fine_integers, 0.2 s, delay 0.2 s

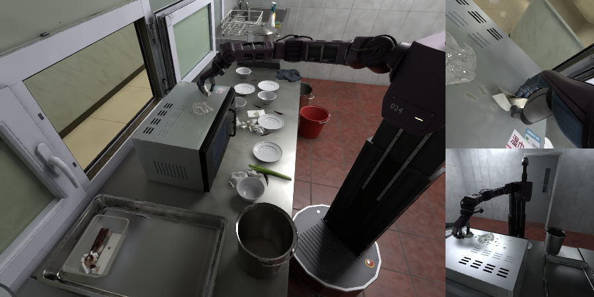R 445 -643 1067, 0 0 -100, 71 -71 0, 22, tips 14 32 102, 17 62 106, 3 70 105, -10 74 102, -23 75 92. Camera 838 212 1598, -34 -64 -69, -87 49 -2
44536,-64252,106730,-29016,-12035,-8,2179,1397,3159,10206,1689,6193,10558,333,7002,10498,-1041,7402,10220,-2292,7496,9152

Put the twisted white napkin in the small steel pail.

44570,-64275,106514,-28985,-12022,30,0,1599,5039,9382,1736,4038,9994,331,4994,10229,-1047,5273,10243,-2280,5495,9207
